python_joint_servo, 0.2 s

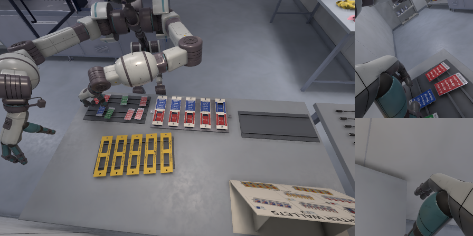R joints 131 45 -79 78 -122 87 -120, 948 -356 159, 0 0 -100, 86 -51 0, 119, tips 21 -14 152, 30 130 154, 6 130 155. L joints 133 18 -92 92 114 -56 -31, 678 -205 62, 0 0 -100, 16 99 0, 24, tips 24 -27 134, 25 -88 135, 9 -54 93. Torso joints 276. Base. Camera 1284 214 761, -57 2 -82, 8 100 -3
right.servo_j([2.286, 0.779, -1.378, 1.359, -2.137, 1.522, -2.087])
right.gripper.move(0.119)
right.move_thumb(0.021, -0.014, 0.152)
right.move_index(0.030, 0.130, 0.154)
right.move_middle(0.006, 0.130, 0.155)
left.servo_j([2.320, 0.307, -1.614, 1.608, 1.990, -0.980, -0.533])
left.gripper.move(0.024)
left.move_thumb(0.024, -0.027, 0.134)
left.move_index(0.025, -0.088, 0.135)
left.move_middle(0.009, -0.054, 0.093)
torso.move(0.276)
base.move(0.000, 0.000, 0.000)

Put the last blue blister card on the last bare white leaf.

left.gripper.move(0.021)
left.move_thumb(0.025, -0.027, 0.134)
left.move_index(0.025, -0.085, 0.135)
left.move_middle(0.009, -0.054, 0.092)
